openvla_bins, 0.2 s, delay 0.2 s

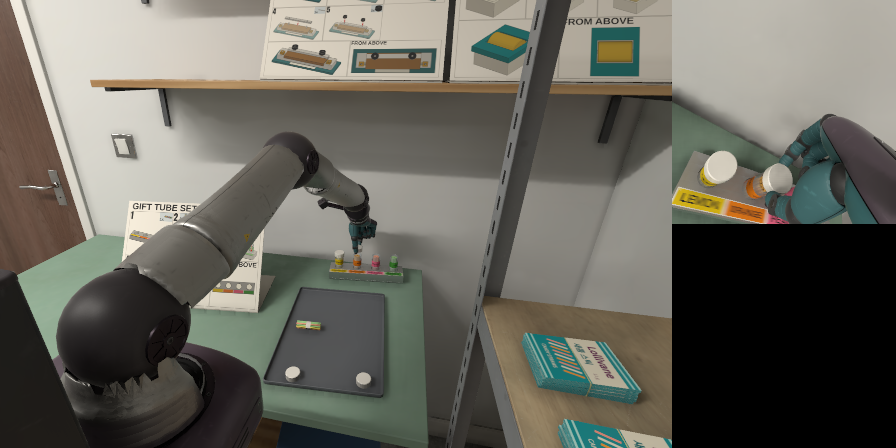R 70 73 1101, -1 92 40, 32 -38 87, 15, tips 14 26 124, 15 69 125, 6 44 67, -10 42 59, -22 40 53. Base. Camera 612, 1 -92 -40

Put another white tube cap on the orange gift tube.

128 132 129 129 128 129 1 128 128 128 128 128 128 128 128 128 128 128 128 128 128 128 128 128 128
